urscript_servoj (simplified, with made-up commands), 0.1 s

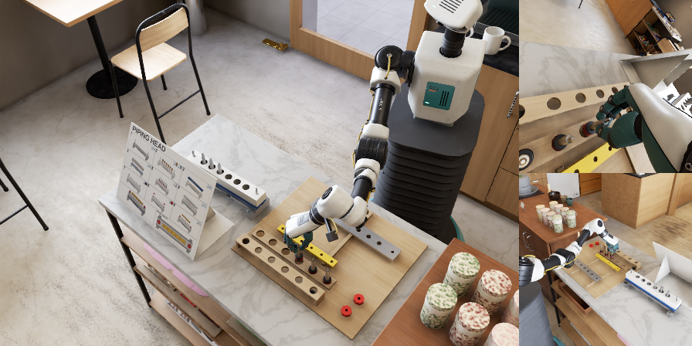R joints 65 -6 44 -38 -90 66, 690 -270 890, 0 0 -100, 40 -92 0, 4, tips 15 37 124, 24 57 125, 7 54 126, -10 40 61, -21 40 55. Torso joints 264. Base. Camera 1520 45 2160, -61 -32 -73, -40 91 -6
servoj([1.1406, -0.0962, 0.7754, -0.6597, -1.5672, 1.1602])
rq_move(245)
set_thumb([0.015, 0.037, 0.124])
set_index([0.024, 0.057, 0.125])
set_middle([0.007, 0.054, 0.126])
set_ring([-0.010, 0.040, 0.061])
set_little([-0.021, 0.040, 0.055])
set_torso([0.264])
set_base([0.000, 0.000, 0.0000])

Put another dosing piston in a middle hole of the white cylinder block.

servoj([1.1686, -0.0975, 0.7941, -0.6591, -1.6070, 1.1329])
rq_move(255)
set_thumb([0.016, 0.047, 0.121])
set_index([0.023, 0.051, 0.124])
set_middle([0.006, 0.048, 0.123])
set_ring([-0.010, 0.040, 0.058])
set_little([-0.021, 0.040, 0.053])
set_base([0.000, 0.000, -0.0003])
